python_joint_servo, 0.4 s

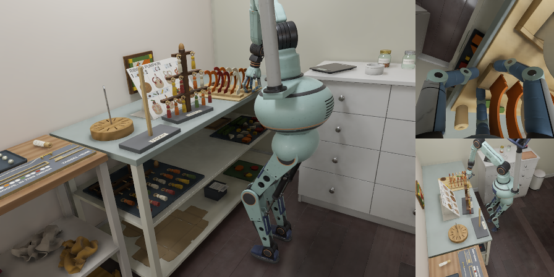R joints 51 46 110 56 19 -105, 317 -366 785, 22 0 -97, 97 3 22, 38, tips 0 -19 141, 28 9 144, -31 9 145. Torso joints 288. Base. Camera -549 1276 1283, 55 -74 -40, -82 -57 -7
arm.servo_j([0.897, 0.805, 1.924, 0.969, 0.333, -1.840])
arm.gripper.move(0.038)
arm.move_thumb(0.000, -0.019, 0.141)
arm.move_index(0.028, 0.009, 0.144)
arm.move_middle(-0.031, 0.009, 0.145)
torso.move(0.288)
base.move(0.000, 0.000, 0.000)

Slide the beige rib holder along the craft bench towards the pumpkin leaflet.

arm.servo_j([0.897, 0.804, 1.925, 0.966, 0.333, -1.837])
arm.gripper.move(0.068)
arm.move_thumb(0.000, -0.040, 0.147)
arm.move_index(0.037, 0.022, 0.147)
arm.move_middle(-0.038, 0.019, 0.147)
